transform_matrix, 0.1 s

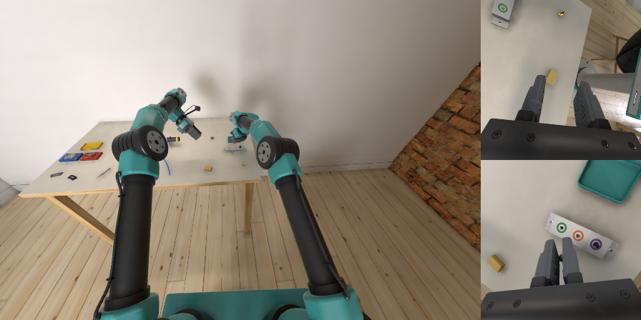R 881 7 102, 31 45 -84, 59 -78 -20, 9. L 775 203 208, -17 -64 -75, -93 -14 34, 41. Camera 53 -3 687, 74 -2 -68, -3 -100 0
right matrix: 0.745 0.591 0.309 0.881 0.433 -0.781 0.450 0.007 0.507 -0.201 -0.838 0.102; gripper: 0.009
left matrix: 0.320 -0.931 -0.174 0.775 -0.759 -0.142 -0.636 0.203 0.568 0.335 -0.752 0.208; gripper: 0.041

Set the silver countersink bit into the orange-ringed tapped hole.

right matrix: 0.640 0.696 0.326 0.896 0.542 -0.709 0.450 0.010 0.544 -0.112 -0.832 0.081; gripper: 0.006
left matrix: 0.319 -0.931 -0.175 0.775 -0.758 -0.140 -0.637 0.203 0.569 0.336 -0.751 0.209
